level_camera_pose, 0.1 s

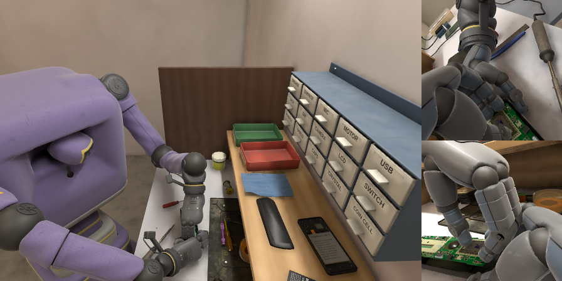R -57 634 492, -4 61 79, 98 -13 16, 46, tips 20 9 106, 26 71 106, 7 71 106. L -61 606 499, 1 100 4, -1 -4 100, 20, tips 18 -19 106, 26 -54 107, 7 -54 107. Camera 650, 0 51 86, 100 -1 0
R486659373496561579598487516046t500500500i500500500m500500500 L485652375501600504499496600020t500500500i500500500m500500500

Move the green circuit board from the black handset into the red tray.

R486659373496562579598487516031t496515498i500488498m501494499 L485652375501600504499496600005t502470489i500521489m500513495
